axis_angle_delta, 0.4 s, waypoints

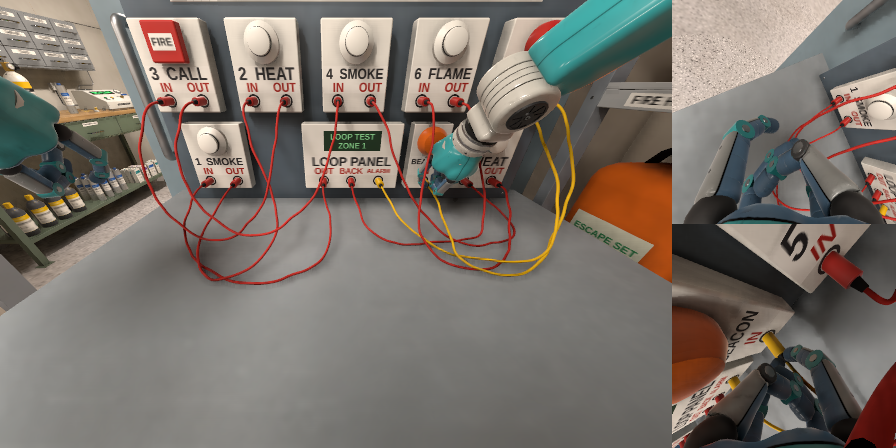R 618 -200 66, 60 11 -80, -80 13 -58, 0, tips 0 23 79, 9 0 124, 0 -6 96, -8 0 124. L 436 326 148, 59 23 -78, 72 29 63, 0, tips 0 -24 79, 17 0 124, 0 6 96, -17 0 124. Base. Head 0 32. Camera 166 0 247, 85 0 -53, 0 -100 0

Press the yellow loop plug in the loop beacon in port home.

right position: 0.6 -0.1 0.0; thumb: 0.0 -0.1 0.4; index: -0.9 0.0 -0.5; middle: 0.0 -0.6 -1.0; ring: 0.8 0.0 -0.4
left position: 0.0 0.0 0.0; thumb: 0.0 0.0 0.5; index: 0.0 0.0 0.0; middle: 0.0 0.6 -1.0; ring: 0.0 0.0 0.0
base: 0.0 0.0 0.0
